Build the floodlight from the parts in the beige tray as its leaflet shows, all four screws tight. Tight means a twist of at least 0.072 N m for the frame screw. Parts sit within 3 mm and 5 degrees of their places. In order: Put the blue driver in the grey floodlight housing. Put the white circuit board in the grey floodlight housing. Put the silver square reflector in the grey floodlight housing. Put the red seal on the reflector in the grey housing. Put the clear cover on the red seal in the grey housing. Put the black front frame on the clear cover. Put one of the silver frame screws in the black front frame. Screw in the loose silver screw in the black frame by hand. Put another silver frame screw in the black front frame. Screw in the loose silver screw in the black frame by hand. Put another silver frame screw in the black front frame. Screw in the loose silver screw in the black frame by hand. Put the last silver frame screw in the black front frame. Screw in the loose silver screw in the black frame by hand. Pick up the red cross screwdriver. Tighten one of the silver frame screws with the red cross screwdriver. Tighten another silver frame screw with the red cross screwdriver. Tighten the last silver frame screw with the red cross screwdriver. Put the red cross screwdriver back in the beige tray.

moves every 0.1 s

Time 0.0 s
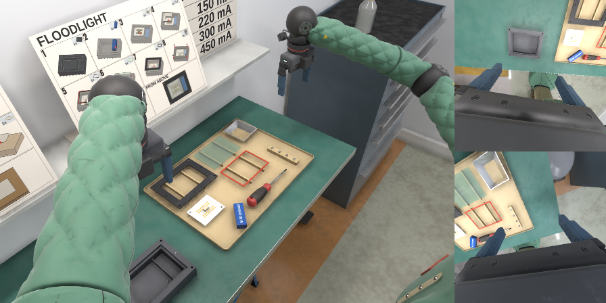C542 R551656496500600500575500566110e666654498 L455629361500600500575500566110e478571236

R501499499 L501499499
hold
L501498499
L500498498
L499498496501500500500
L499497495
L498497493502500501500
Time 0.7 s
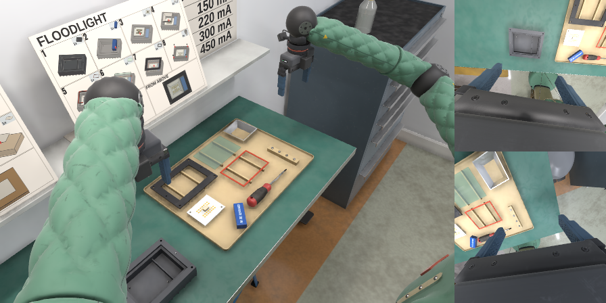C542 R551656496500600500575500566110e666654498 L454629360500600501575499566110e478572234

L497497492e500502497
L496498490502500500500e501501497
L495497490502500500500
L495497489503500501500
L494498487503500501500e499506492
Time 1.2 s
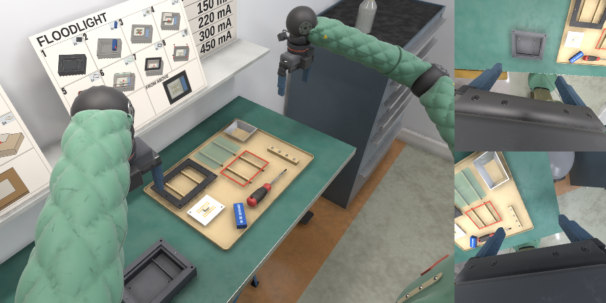C542 R551656496500600500575500566110e666654498 L451628354499600506575497566110e479576228

L494498486503500500500e500506491
L494497486503500500500e499507491
L493498485503500501500e499510489
L493499485504500501500e499511488
L493499484504501500500e499512487
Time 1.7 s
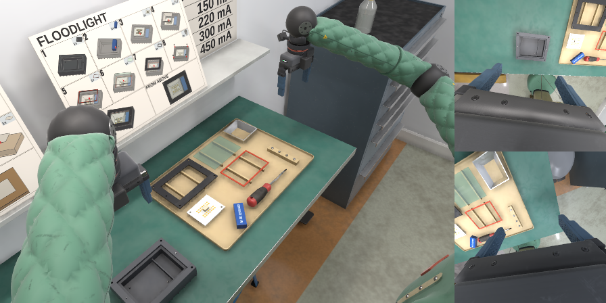C542 R551656496500600500575500566110e666654498 L446628346499599513576492565110e480582218

L494500484504501500500e499513487
L494501484505501501500e499514486
L494501484505501501500e498516486
L494502485505501501500e498517487
L494504486505502501500e497519487
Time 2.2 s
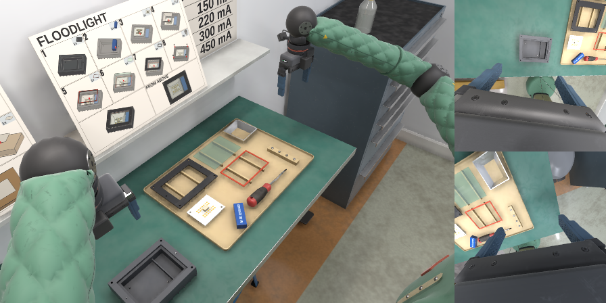C542 R551656496500600500575500566110e666654498 L442630338499597522577487562110e480592207

L494504486505502500500e497520487
L495504487505502500500e496521488
L496506488506503501500e496523488
L496507490506503501500e496523489
L497507492506503501500e494525491
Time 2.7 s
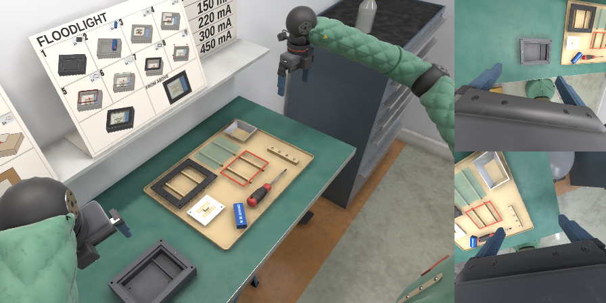C542 R551656496500600500575500566110e666654498 L438634332499594533580481556110e479607197

L497508494506504501500e493527492
L498508496506504501500e493526494
L499509498506505501500e492528495
L500509500506505501500e491528497
L501509502506506502500
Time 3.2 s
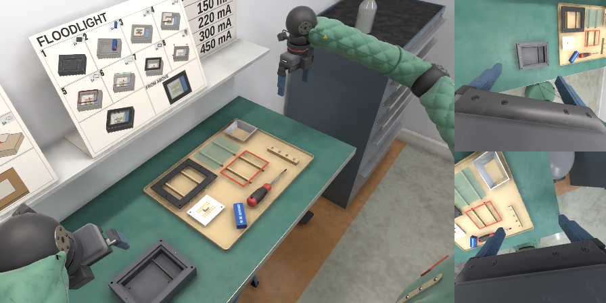C542 R551656496500600500575500566110e666654498 L436640331501590545586476546110e476624192

L503509505507506502500
L504508508507506502500e487531504
L505508511507507502500e484535507
L505508513506508502500e482536510
L507507516506508503500e480537514
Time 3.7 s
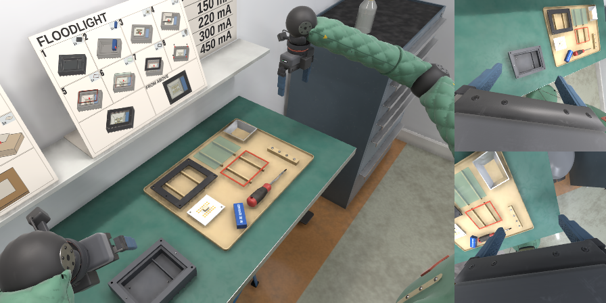C542 R551656496500600500575500566110e666654498 L438645337505583555592474530110e471640192

L509505518507508503500e479538517
L511503520507508503500e478538519
L512502523507509504500
L513501525506509504500
L515499527506510505500e476534529
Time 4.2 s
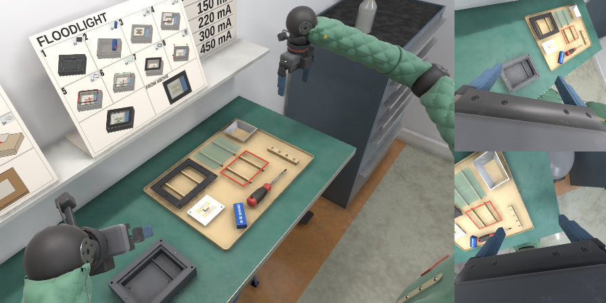C542 R551656496500600500575500566110e666654498 L444647350510576564597478511110e462656201

Re496500499 L517497528506510505500e478527530
L519495528506510505500e479522529
L521494530506510506500e478522534
L521492530506510506500e479520535
L524492530506511506500e481514534
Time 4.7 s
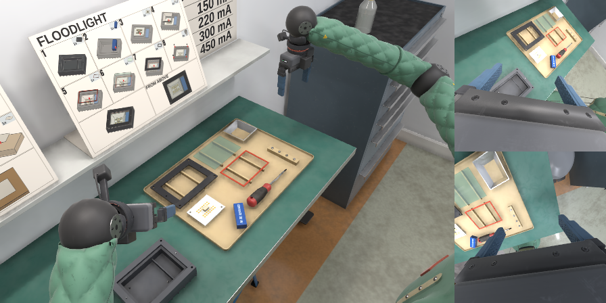C542 R551656496500600500575500566110e666654498 L454645366515570570599488490110e452666216

L526492530505511506500e481511537
R502499500 L529492530504510505500e481509540
L532494530503510505500e482506540
L535497530501511504500e482504543
L539500529498511503500e482502547
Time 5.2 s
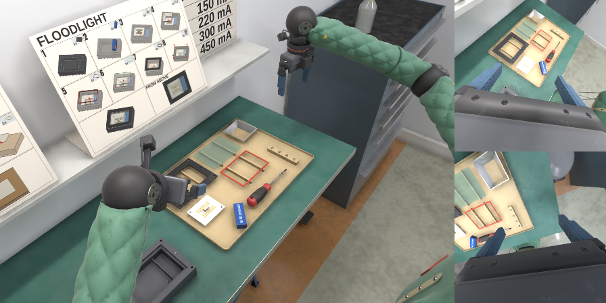C542 R551656496500600500575500566110e666654498 L471643382523569569595498470110e443669236

L540504526495509503500e483501548
L542507523493509502500e485498548
L540509519492508501500e488498546
L540511516491508502500e490495547
L538513512490507502500e492496545
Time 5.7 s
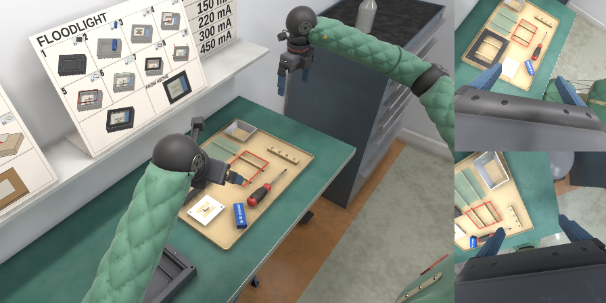C542 R551656496500600500575500566110e666654498 L493649393530579553590496456110e436667260

L537512510489506502500e493494544
L535511508489505503500e495494545
L534511506489505504500e496493543
L532510505490505505500e498492542
L529509503491504505500e500490539
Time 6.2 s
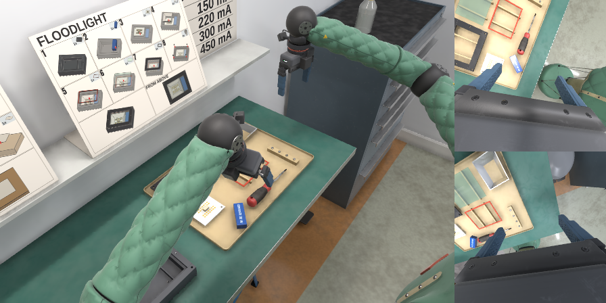C542 R551656496500600500575500566110e666654498 L511655398528590534585493448110e434661282

Re496501500 L527509502491504505500e501490536
L524508500491504505500e502490534
L523507500491503506500e502491534
L521506499493503506500e503491530
L519506499493503506500e503492528
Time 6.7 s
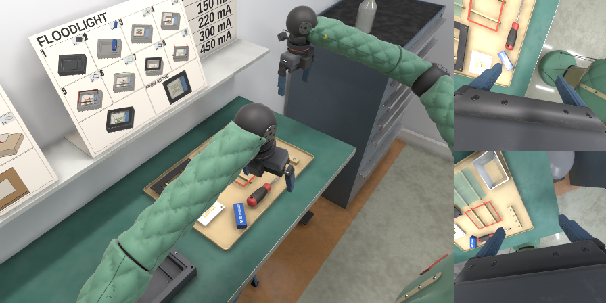C542 R552656496500600500575500566110e666653498 L523660398519597517583493444110e435654300

L517505498494503506500e505490527
L515505498494502506500e504492524
Re494505500 L513504497495502506500e504492521
L511503497495502506500
L511503497496501505500
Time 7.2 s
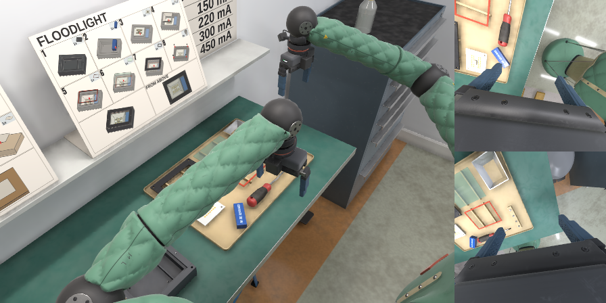C542 R552656496500600500575500566110e666654498 L530663397508599506581497442110e438648312

L509502497496501504500
L508501497497501504500
L507501497497501504500
L506501498498501503500
L504501498498501502500
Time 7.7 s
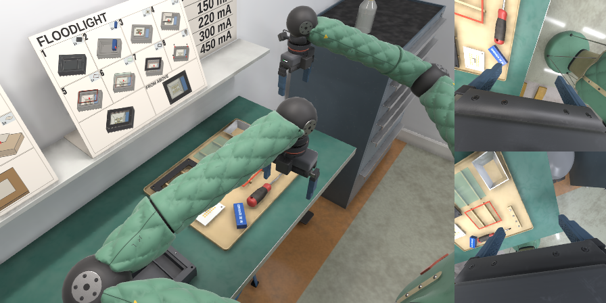C542 R552656496500600500575500566110e666654498 L534665397502600501580499440110e440644320

L502500497499501502500
L502499498
Le500500500
hold
hold
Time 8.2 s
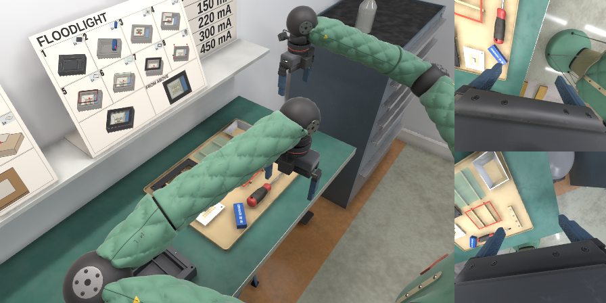C542 R552656496500600500575500566110e666654498 L535665396500600500580500440110e440642321

hold
hold
hold
L500498497
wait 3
R504498502e501499500 L500502502500500500460e500500500
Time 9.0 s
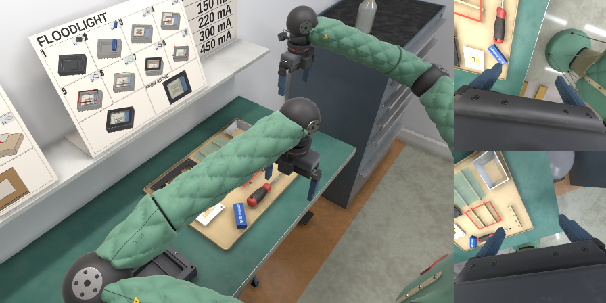C542 R552656497500600500575500566110e666654498 L535665396500600500580500440110e440642321

R510498507e509494499 L500507507500500500460e501496501
R519498515e521486498 L499514513500501500460e502496503
R527498523e531479496 L499522519500501500460e502506509
R536497531e539473493 L498532525500502500460
R540498535e542470490 L497540528500502500479
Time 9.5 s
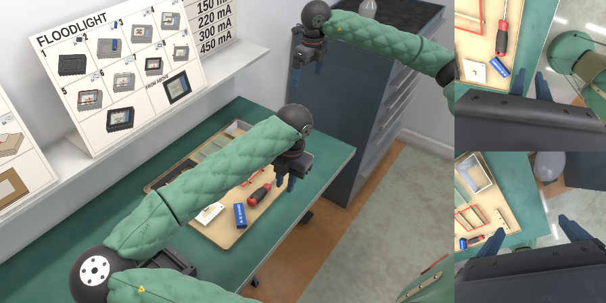C542 R566656509500600500575500566110e682644496 L534678407500600499578499438020e441643325

R537498533e535477490 L497543529501502500500
R531498527e525491493 L497544529501502500500
R521498517 L497537525501502500500
R512498510 L498528521501502500500
R505498503 L499517513
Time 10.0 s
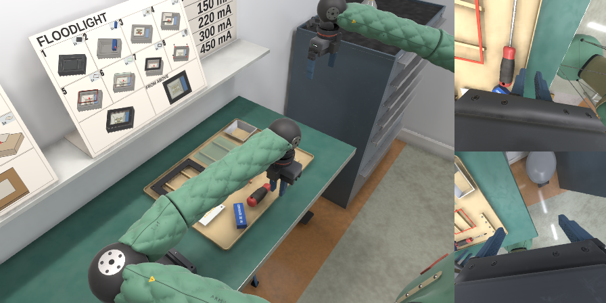C542 R579656521500600500575500566110e696638492 L533699421500600499576499435020e443656333

L500510507
R500498498 L500504503
hold
hold
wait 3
R500497498
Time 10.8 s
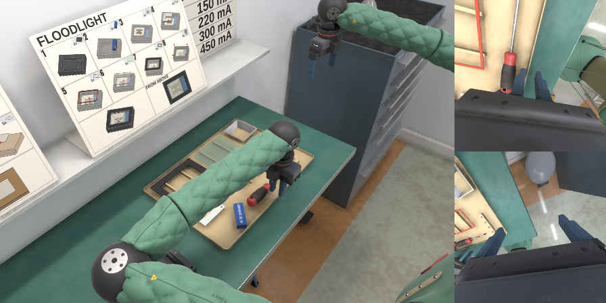C542 R579656521500600500575500566110e697638492 L533700423500600500576500435020e444658335

R500496497
hold
hold
R499498498 L500499499
L499503499
L499508499
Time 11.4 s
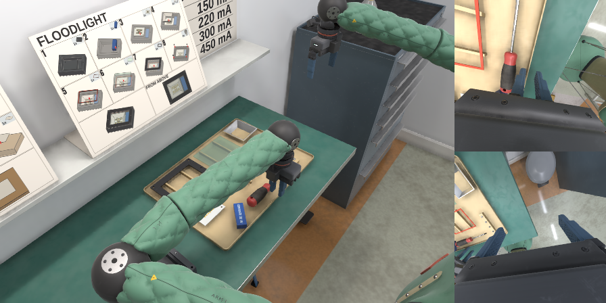C542 R579655520500600500575500566110e696638492 L533701423500600500576500435020e444658335

L499513499
L499515500
L500514499
L500510499
hold
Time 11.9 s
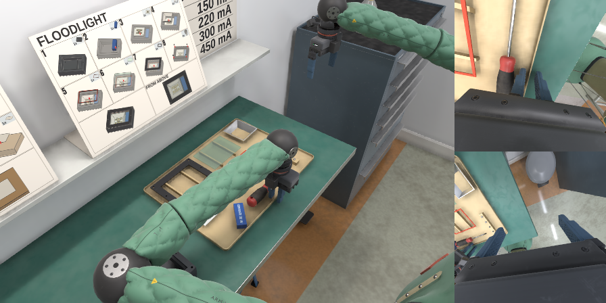C542 R579655520500600500575500566110e696638492 L533709423500600500576500435020e444663334

L500500499
hold
hold
L500499498500500500480
hold
hold
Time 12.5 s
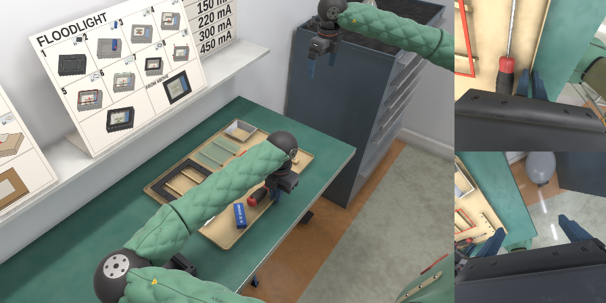C542 R579655520500600500575500566110e696638492 L533709423500600500576500435003e444663334

L500498499
hold
hold
L502498498
L503498497
L506498494
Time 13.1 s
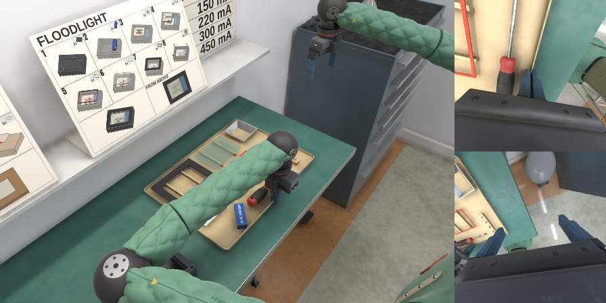C542 R579656520500600500575500566110e696638492 L533709423500600500576500435003e444663334

L510498490
L513498488
L513498488
L511498490e501500503
L508498492
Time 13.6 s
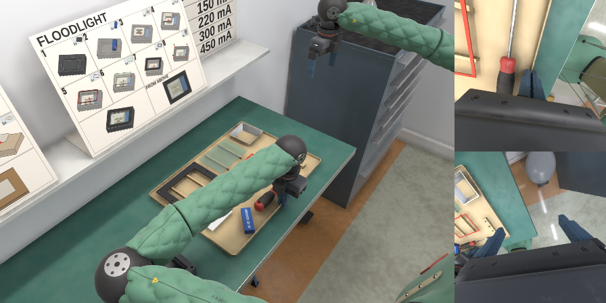C542 R579655520500600500575500566110e696638492 L538709418500600500576500435003e444663335

L505498495
L503498497
hold
hold
L502498498500500500515
L502498498500500500513
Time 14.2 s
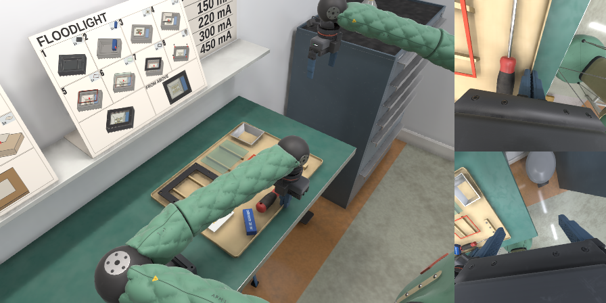C542 R579655520500600500575500566110e696638492 L539709418499600500576501435003e444662335

hold
hold
L499496499
L499491499
L498483498500502500500
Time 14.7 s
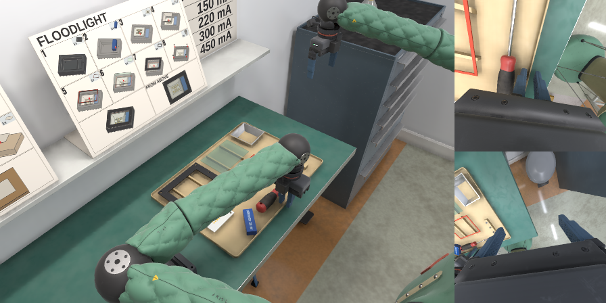C542 R579655520500600500575500566110e696638492 L539707417500600500576500435016e444661336

L495473496500504500500
L486467490500512500540
L471468483500523500540
L459479476500530500540
L454495473500532500540
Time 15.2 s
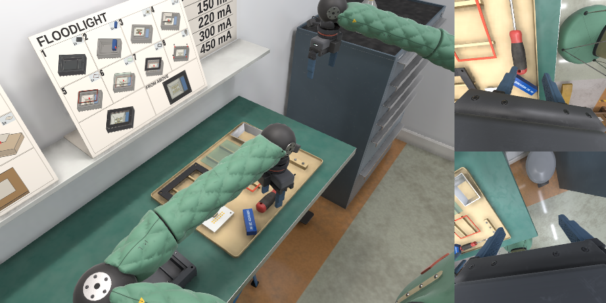C542 R579655520500600500575500566110e696638492 L525694409500600500546500411063e440656322

L459507475500530500540e489512454
L469515481499525500523e492511464
L479515488499519500500e496511477
L487511493500512500500
L493506495501506501500
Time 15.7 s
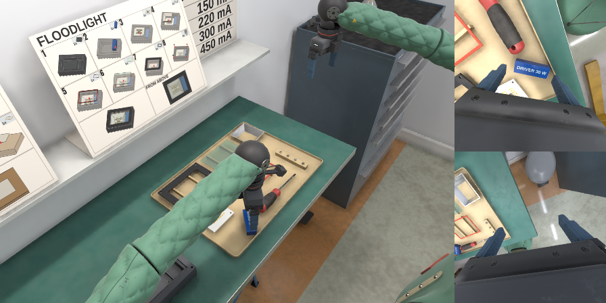C542 R579656520500600500575500566110e697638492 L511701402500600500511500401094e435661304

hold
L500499498500500500500
hold
hold
L501504498500499500500
L501509497
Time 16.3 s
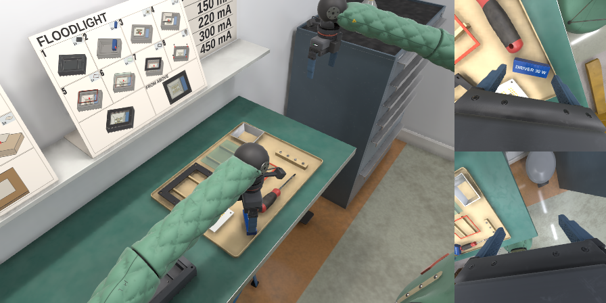C542 R579655520500600500575500566110e696638492 L511702402500600500511500401094e435662302

L501510497500499500500
L501509498
L500505499
L500501499
hold
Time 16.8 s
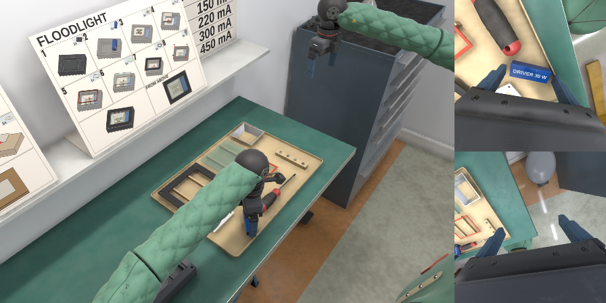C542 R579655520500600500575500566110e696638492 L511706401500600500511500401094e435664302

hold
hold
L500500499500500500482
hold
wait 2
L500498498
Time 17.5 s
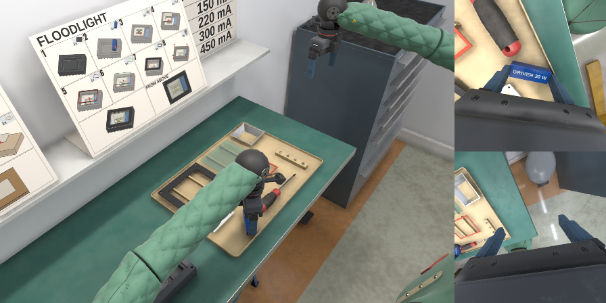C542 R579655520500600500575500566110e696638492 L511706401500600500511500401080e435664302

L500493498501500500496
L500487499
L500485499500500500500
L500486499
L500490499
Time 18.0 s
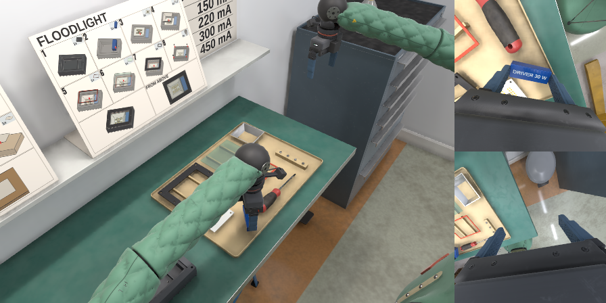C542 R579655520500600500575500566110e696638492 L511700401500600500511500401080e435662302

hold
hold
hold
L498496498500494500500
L495493496500487500500
L491488493500477500500
